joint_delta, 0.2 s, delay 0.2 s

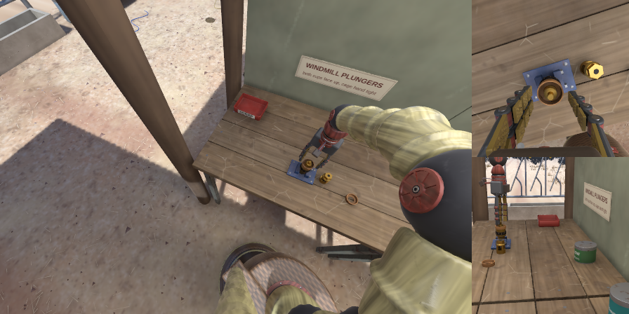R joints -33 13 26 94 0 48 23, 496 305 1012, -1 -1 -100, 17 -99 1, 62. Torso joints 243. Base. Camera 17 245 1715, 30 36 -88, 76 -65 0

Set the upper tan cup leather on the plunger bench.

R501511514503502469499482 B500500500
